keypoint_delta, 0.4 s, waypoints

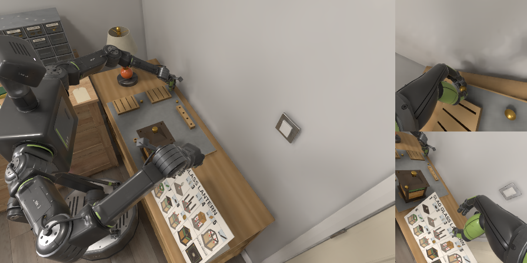R 12 697 401, 0 100 1, 51 0 86, 41, tips 15 19 124, 24 75 126, 6 75 125, -10 41 66, -22 39 59. L -87 1089 1215, 0 100 1, -27 1 -96, 9, tips 15 -34 124, 24 -57 125, 6 -58 126, -10 -41 59, -21 -38 55. Base. Camera 1130, 6 78 62, 100 -8 0

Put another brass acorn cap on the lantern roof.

R499500500499499496503499504t500500500i500501500r500500500l501500499 L502419458500500509502500489t501489497i499505498m500505498r500501500l501500500
